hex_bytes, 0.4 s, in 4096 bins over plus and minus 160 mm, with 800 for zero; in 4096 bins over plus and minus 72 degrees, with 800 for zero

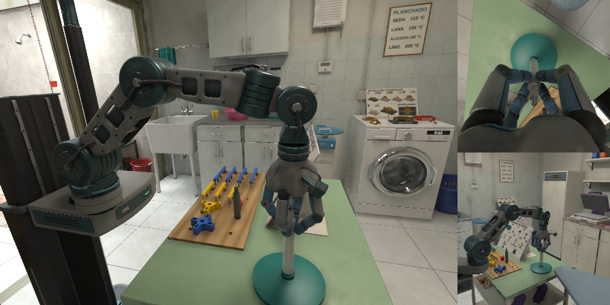R 120 310 428, 0 100 1, -83 -1 56, 18, tips 0 -17 155, 18 0 156, 0 20 156, -19 0 156. Base. Camera 471, -2 30 95, 100 5 0

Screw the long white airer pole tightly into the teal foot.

7FA80580D7FD7FDB02FAF8008307E07C38007CA8007AF7BD8438007BD800800800
